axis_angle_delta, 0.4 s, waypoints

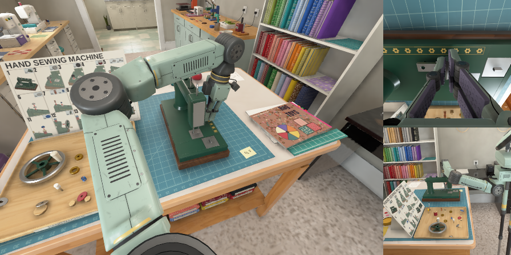R 675 -229 93, 0 17 -98, -100 -1 0, 4. Base. Head -17 43. Camera 235 -24 481, 70 -22 -68, -30 -96 0

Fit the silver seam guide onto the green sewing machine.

position: 0.0 0.0 -0.9; gripper: 0.0
base: 0.0 0.0 0.0
